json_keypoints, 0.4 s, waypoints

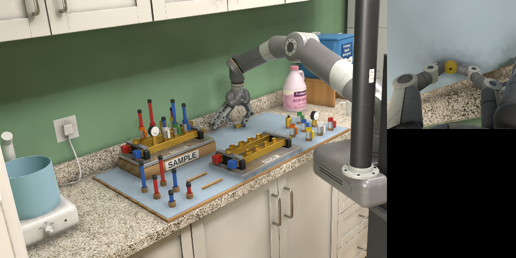R 819 156 915, 14 -1 -99, 9 100 0, 21, tips 0 -25 175, 30 119 161, 0 20 176, -30 120 161. Camera -887 789 1502, 92 -23 -31, -27 -96 -9
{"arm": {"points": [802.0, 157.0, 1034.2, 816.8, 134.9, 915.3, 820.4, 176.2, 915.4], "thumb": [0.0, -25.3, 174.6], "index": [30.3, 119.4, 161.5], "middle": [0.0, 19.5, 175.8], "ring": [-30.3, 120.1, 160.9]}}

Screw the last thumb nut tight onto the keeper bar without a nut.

{"arm": {"points": [802.0, 157.0, 1041.0, 817.5, 143.1, 922.1, 819.8, 168.7, 922.2], "thumb": [0.0, 0.8, 164.0], "index": [30.3, 107.0, 169.7], "middle": [0.0, -16.5, 158.3], "ring": [-30.3, 107.4, 169.5]}}
